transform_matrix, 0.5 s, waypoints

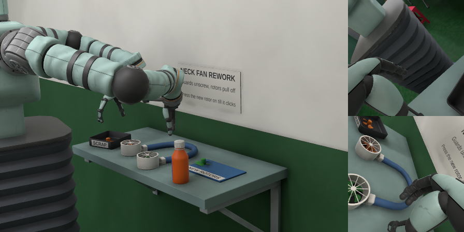R 448 -181 129, 0 0 -100, 50 86 0, 38, tips 12 14 104, 20 64 105, 5 65 105. L 354 92 129, 0 1 -100, 97 26 0, 81, tips 13 9 104, 20 -88 105, 5 -88 106. Base. Camera -268 -1663 585, 43 87 -24, 89 -45 -4
right matrix: -0.864 0.503 0.001 0.448 0.503 0.864 -0.001 -0.181 -0.002 0.000 -1.000 0.129; gripper: 0.038; thumb: 0.012 0.014 0.104; index: 0.020 0.064 0.105; middle: 0.005 0.065 0.105
left matrix: -0.262 0.965 0.003 0.354 0.965 0.262 0.005 0.092 0.004 0.004 -1.000 0.129; gripper: 0.081; thumb: 0.013 0.009 0.104; index: 0.020 -0.088 0.105; middle: 0.005 -0.088 0.106
base: 0.000 0.000 0.000

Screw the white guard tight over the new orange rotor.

right matrix: -0.865 0.501 -0.002 0.449 0.501 0.865 0.000 -0.181 0.001 -0.001 -1.000 0.128
left matrix: -0.261 0.965 0.000 0.355 0.965 0.261 0.006 0.092 0.005 0.002 -1.000 0.129
